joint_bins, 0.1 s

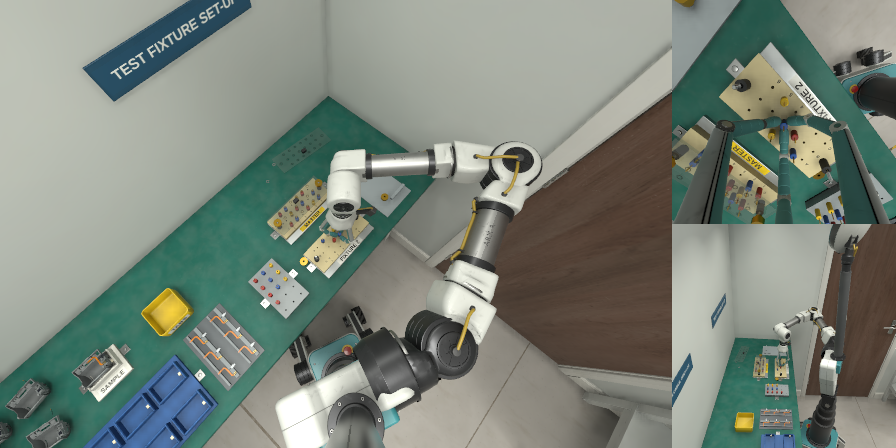R joints 113 55 -108 121 -86 79 113, 431 -168 35, 2 2 -100, -66 75 1, 9, tips 0 -12 199, 10 5 199, -9 5 199. Torso joints 241. Base. Camera 151 -31 938, 33 -15 -93, -42 -91 0

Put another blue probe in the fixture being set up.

128 128 128 128 128 128 128 19 128 126 128 130 129 127 126 129 127 128 128 128 128
